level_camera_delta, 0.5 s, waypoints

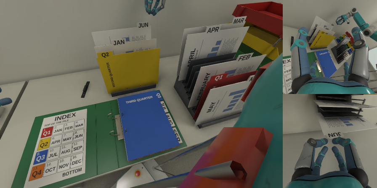R 47 166 630, -32 95 -7, -83 -25 49, 20, tips 0 -16 123, 17 0 123, 0 17 123, -16 0 123. L -310 139 154, 52 18 84, 9 -98 16, 126, tips 0 73 123, 73 0 123, 0 -73 123, -73 0 123. Base. Head -40 52. Camera 1214, 0 79 62, 100 0 0

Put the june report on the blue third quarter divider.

R485540501501499499499t500500500i500500500m500500500r501500500 L500500500
